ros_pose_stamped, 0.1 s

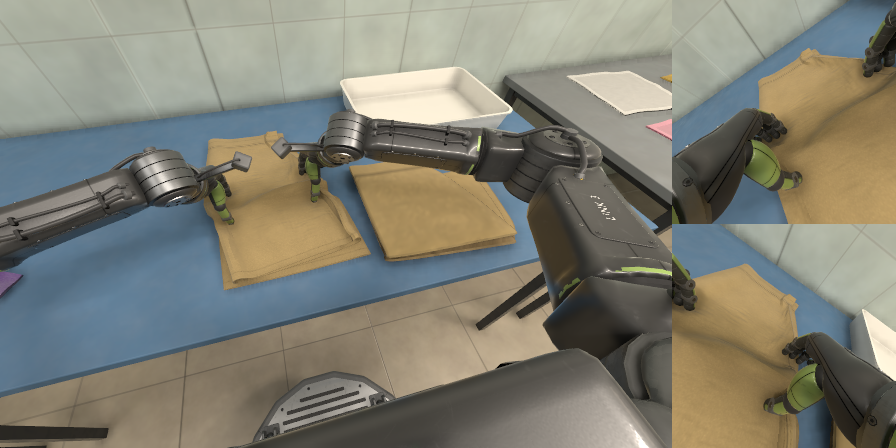R 562 -70 798, 2 16 -99, 100 9 4, 78, tips 16 2 125, 21 94 126, 4 96 125, -12 91 122, -28 93 108. L 537 119 799, 6 -10 -99, -99 -11 -5, 65, tips 15 -7 124, 21 -86 126, 4 -87 125, -13 -87 121, -28 -89 109. Base. Head -14 52. Camera 94 -18 1241, 60 -15 -79, -24 -97 0
right_pose: {position: {x: 0.5622, y: -0.0696, z: 0.7985}, orientation: {x: -0.672, y: -0.736, z: -0.067, w: 0.047}}
right_gripper: {position: 0.0776}
right_thumb: {thumb_x: 0.0161, thumb_y: 0.0024, thumb_z: 0.1249}
right_index: {index_x: 0.0210, index_y: 0.0940, index_z: 0.1261}
right_middle: {middle_x: 0.0041, middle_y: 0.0959, middle_z: 0.1254}
right_ring: {ring_x: -0.0121, ring_y: 0.0915, ring_z: 0.1217}
right_little: {little_x: -0.0280, little_y: 0.0925, little_z: 0.1081}
left_pose: {position: {x: 0.5365, y: 0.1190, z: 0.7992}, orientation: {x: 0.742, y: -0.668, z: 0.056, w: 0.020}}
left_gripper: {position: 0.0648}
left_thumb: {thumb_x: 0.0151, thumb_y: -0.0068, thumb_z: 0.1244}
left_index: {index_x: 0.0210, index_y: -0.0862, index_z: 0.1256}
left_middle: {middle_x: 0.0040, middle_y: -0.0869, middle_z: 0.1252}
left_ring: {ring_x: -0.0126, ring_y: -0.0870, ring_z: 0.1214}
left_little: {little_x: -0.0277, little_y: -0.0894, little_z: 0.1088}
base: {forward: 0.0000, left: 0.0000, turn_left: 0.000}
head: {pan: -0.244, tilt: 0.908}

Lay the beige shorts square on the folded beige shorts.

right_pose: {position: {x: 0.5609, y: -0.0700, z: 0.7954}, orientation: {x: -0.672, y: -0.736, z: -0.067, w: 0.046}}
right_gripper: {position: 0.0793}
right_thumb: {thumb_x: 0.0153, thumb_y: 0.0011, thumb_z: 0.1248}
right_index: {index_x: 0.0209, index_y: 0.0935, index_z: 0.1264}
right_middle: {middle_x: 0.0041, middle_y: 0.0951, middle_z: 0.1255}
right_ring: {ring_x: -0.0121, ring_y: 0.0900, ring_z: 0.1217}
right_little: {little_x: -0.0279, little_y: 0.0924, little_z: 0.1083}
left_pose: {position: {x: 0.5367, y: 0.1192, z: 0.7969}, orientation: {x: 0.742, y: -0.668, z: 0.057, w: 0.018}}
left_gripper: {position: 0.0637}
left_thumb: {thumb_x: 0.0141, thumb_y: -0.0078, thumb_z: 0.1244}
left_index: {index_x: 0.0209, index_y: -0.0859, index_z: 0.1252}
left_middle: {middle_x: 0.0043, middle_y: -0.0865, middle_z: 0.1259}
left_ring: {ring_x: -0.0126, ring_y: -0.0861, ring_z: 0.1215}
left_little: {little_x: -0.0281, little_y: -0.0886, little_z: 0.1095}
base: {forward: 0.0000, left: 0.0001, turn_left: 0.000}
